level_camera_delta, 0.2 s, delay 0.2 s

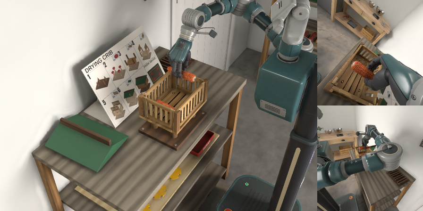R 78 981 1261, 0 100 0, -57 0 -82, 23, tips 16 27 124, 24 66 125, 7 64 125, -10 42 56, -22 42 51. Base. Camera 2063, -1 68 73, 100 2 0

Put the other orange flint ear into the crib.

R489516486500500501485t501513496i499493498m499493497r500500500l501499501 B500500500
